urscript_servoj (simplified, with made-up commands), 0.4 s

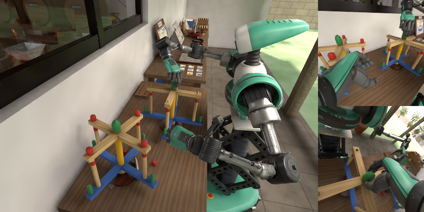R joints 101 14 -72 76 124 -95 -65, 423 58 306, 0 0 -100, -70 71 0, 33, tips 15 23 124, 24 71 126, 6 71 125, -10 40 65, -22 39 58. L joints -26 51 61 110 118 -86 -11, 333 408 250, -1 -65 -76, -94 28 -22, 46, tips 15 -16 124, 21 -78 125, 4 -77 125, -13 -78 121, -28 -80 109. Torso joints 248. Base. Camera 317 978 774, 17 -81 -56, -98 -22 2
right: servoj([1.7610, 0.2508, -1.2642, 1.3236, 2.1695, -1.6572, -1.1381])
right: rq_move(168)
right: set_thumb([0.015, 0.023, 0.124])
right: set_index([0.024, 0.071, 0.126])
right: set_middle([0.006, 0.071, 0.125])
right: set_ring([-0.010, 0.040, 0.065])
right: set_little([-0.022, 0.039, 0.058])
left: servoj([-0.4472, 0.8876, 1.0709, 1.9259, 2.0604, -1.5075, -0.1841])
left: rq_move(132)
left: set_thumb([0.015, -0.016, 0.124])
left: set_index([0.021, -0.078, 0.125])
left: set_middle([0.004, -0.077, 0.125])
left: set_ring([-0.013, -0.078, 0.121])
left: set_little([-0.028, -0.080, 0.109])
set_torso([0.248])
set_base([0.000, 0.000, 0.0000])

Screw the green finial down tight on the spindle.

right: servoj([1.7620, 0.3080, -1.2776, 1.4062, 2.1423, -1.5585, -0.9951])
right: rq_move(219)
right: set_thumb([0.016, 0.033, 0.122])
right: set_index([0.023, 0.065, 0.124])
right: set_middle([0.006, 0.066, 0.124])
right: set_ring([-0.010, 0.040, 0.064])
right: set_little([-0.021, 0.039, 0.058])
left: servoj([-0.4485, 0.8848, 1.0670, 1.9262, 2.0585, -1.5057, -0.1875])
left: rq_move(133)
set_torso([0.250])
